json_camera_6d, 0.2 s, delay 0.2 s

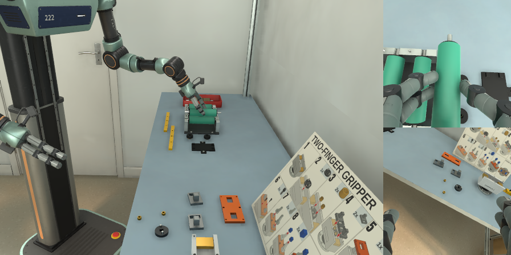R -347 79 788, 81 51 30, 36 -2 -93, 126, tips 0 -75 146, 12 74 147, -12 74 147. L 48 -79 1363, 53 77 36, 1 42 -91, 28, tips 0 24 145, 12 -19 146, -12 -22 146. Base. Camera 1406, 3 -91 -41
{"right": {"position": [-0.347, 0.079, 0.788], "rotation": [0.467, -0.861, 0.202, 0.361, -0.023, -0.932], "gripper": 0.126, "thumb": [0.000, -0.075, 0.146], "index": [0.012, 0.074, 0.147], "middle": [-0.012, 0.074, 0.147]}, "left": {"position": [0.048, -0.079, 1.363], "rotation": [0.847, -0.487, -0.214, 0.012, 0.420, -0.908], "gripper": 0.028, "thumb": [0.000, 0.024, 0.145], "index": [0.012, -0.019, 0.146], "middle": [-0.012, -0.022, 0.146]}, "base": [0.000, 0.000, 0.000]}

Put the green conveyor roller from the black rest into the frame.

{"right": {"position": [-0.347, 0.079, 0.787], "rotation": [0.468, -0.860, 0.202, 0.361, -0.022, -0.932], "gripper": 0.126, "thumb": [0.000, -0.075, 0.146], "index": [0.012, 0.074, 0.147], "middle": [-0.012, 0.074, 0.147]}, "left": {"position": [0.047, -0.118, 1.452], "rotation": [0.848, -0.469, -0.248, 0.009, 0.480, -0.877], "gripper": 0.013, "thumb": [0.000, 0.002, 0.136], "index": [0.012, -0.004, 0.141], "middle": [-0.012, -0.006, 0.140]}, "base": [0.000, 0.000, 0.000]}
